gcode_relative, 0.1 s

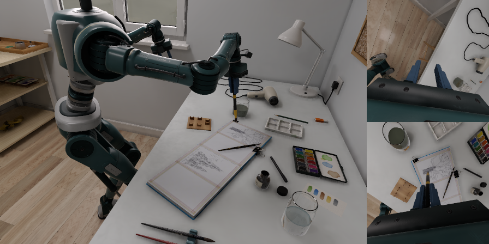R 558 -227 957, 17 -9 -98, 31 -94 14, 11. L 433 262 944, 36 -3 -93, 85 -41 34, 36. Base. Camera -29 -988 1368, 36 77 -53, 92 -40 3

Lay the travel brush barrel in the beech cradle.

T1 G91 G1 X-15.0 Y5.9 Z6.7 A6.5 B0.4 C-2.3 S0.0
T2 G91 G1 X0.8 Y-20.1 Z1.1 A-2.6 B0.1 C0.9 S36.3
